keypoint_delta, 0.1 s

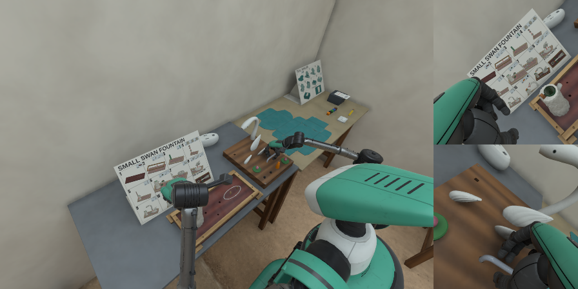R 355 861 857, -1 100 0, -67 -1 75, 20, tips 15 29 124, 23 64 125, 6 64 125, -10 41 66, -22 39 60. L -77 567 350, 0 100 1, 48 1 -88, 12, tips 15 -28 124, 15 -66 126, 7 -43 74, -10 -40 66, -21 -39 60. Base. Camera 889, 3 67 74, 100 -4 0

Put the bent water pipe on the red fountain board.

R500500500497500504503500497t500502500i500497500m500497500r500500500l500500500 L500500500502500496498500504t500500500i500501500m500500500r500500500l500500500
